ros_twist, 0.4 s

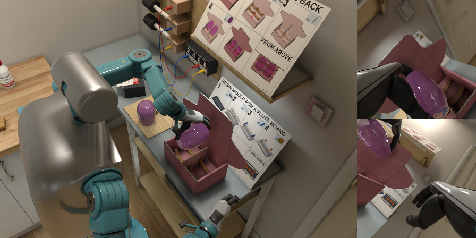R 466 -299 136, 72 26 -64, 61 22 76, 32, tips 15 23 124, 21 70 125, 4 70 125. L 453 -19 247, 0 0 -100, -100 2 0, 96, tips 15 18 119, 22 -115 118, 4 -107 124. Base. Camera 43 -693 1204, 31 59 -74, 90 -44 2

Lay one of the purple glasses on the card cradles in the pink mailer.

right_twist: {linear: {x: 0.000, y: 0.000, z: 0.000}, angular: {x: 0.00, y: 0.00, z: 0.00}}
right_gripper: {position: 0.032}
right_thumb: {thumb_x: 0.000, thumb_y: 0.000, thumb_z: 0.000}
right_index: {index_x: 0.000, index_y: 0.000, index_z: 0.000}
right_middle: {middle_x: 0.000, middle_y: 0.000, middle_z: 0.000}
left_twist: {linear: {x: 0.060, y: -0.114, z: -0.124}, angular: {x: 0.02, y: -0.02, z: 0.34}}
left_gripper: {position: 0.096}
left_thumb: {thumb_x: 0.003, thumb_y: 0.003, thumb_z: -0.001}
left_index: {index_x: 0.000, index_y: 0.000, index_z: 0.000}
left_middle: {middle_x: 0.000, middle_y: 0.000, middle_z: 0.000}
cmd_vel: {linear: {x: 0.000, y: 0.000}, angular: {z: 0.000}}
